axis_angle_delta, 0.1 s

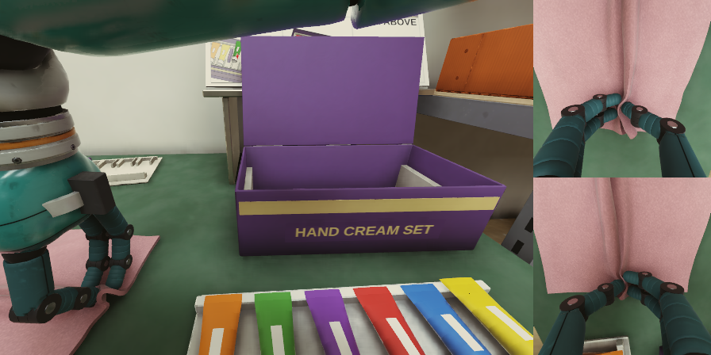R 265 257 17, 0 5 -100, 93 37 2, 0, tips 0 -5 141, 12 10 144, -12 13 144. L 190 423 17, 1 -5 -100, -93 -37 1, 1, tips 0 7 141, 12 -9 144, -12 -13 145. Base. Head 23 25. Camera 193 35 215, 83 35 -42, 39 -92 0

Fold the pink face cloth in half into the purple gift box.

right position: -0.2 -0.1 -0.2; rotation: -0.52 0.85 -0.11 0.5; gripper: 0.0; thumb: 0.0 1.5 -0.8; index: 0.0 -1.6 -0.7; middle: 0.0 -1.7 -0.7
left position: -0.3 0.0 -0.1; rotation: -0.34 0.90 0.27 0.5; gripper: 0.0; thumb: 0.0 -1.7 -0.9; index: 0.0 1.7 -0.8; middle: 0.0 1.7 -0.6
base: 0.0 0.0 0.0
head: 0.1 -0.1
